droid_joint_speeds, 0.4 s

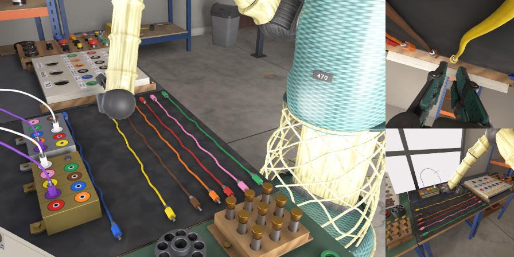R joints 130 27 8 107 -81 -95 -17, 604 -534 46, -41 -83 -38, 90 -45 0, 19. Torso joints 474. Base. Camera 1183 324 531, -66 -56 -51, -65 76 0

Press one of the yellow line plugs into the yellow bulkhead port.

[-0.07, 0.01, 0.01, -0.02, -0.01, 0.02, 0.05, 0.83, 0.002, 0.000, 0.000, 0.000]
